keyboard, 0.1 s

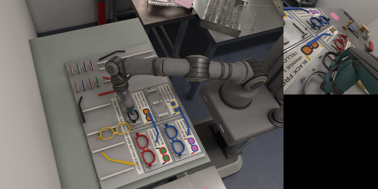R 36 1052 571, 8 100 4, 36 1 -93, 11, tips 14 22 91, 14 54 92, 5 38 53. Base. Camera 1088, 7 85 52, 100 -9 0

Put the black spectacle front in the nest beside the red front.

> f2 i1 l2 x11
